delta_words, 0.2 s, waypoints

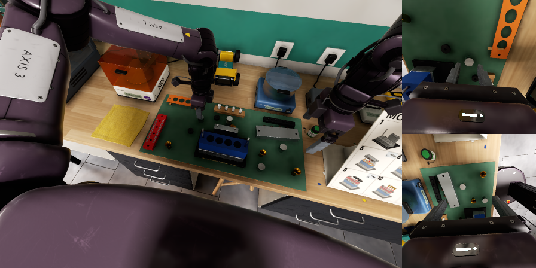R 318 404 248, 0 100 0, -24 0 -97, 110. L -1 525 419, 0 100 0, 25 0 97, 40. Base. Camera 1360, 0 86 51, 100 0 0

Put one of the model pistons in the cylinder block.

R right 0 L down 11 B500500500
